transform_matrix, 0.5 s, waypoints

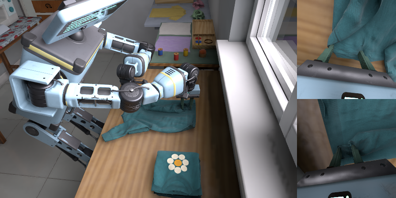R 628 16 18, -1 0 -100, -99 -10 1, 32. L 339 12 16, 1 2 -100, -1 -100 -2, 75. Base. Camera 605 -885 798, -15 76 -63, 99 14 -6
right matrix: 0.104 -0.995 -0.005 0.628 -0.995 -0.104 0.002 0.016 -0.003 0.005 -1.000 0.018; gripper: 0.032
left matrix: 1.000 -0.013 0.006 0.339 -0.013 -1.000 0.018 0.012 0.006 -0.018 -1.000 0.016; gripper: 0.075
base: 0.000 0.000 0.000

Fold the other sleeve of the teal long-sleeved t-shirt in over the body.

right matrix: 0.149 -0.989 -0.008 0.628 -0.989 -0.149 -0.007 0.016 0.006 0.009 -1.000 0.043
left matrix: 1.000 -0.014 0.007 0.338 -0.014 -1.000 0.021 0.012 0.006 -0.021 -1.000 0.045
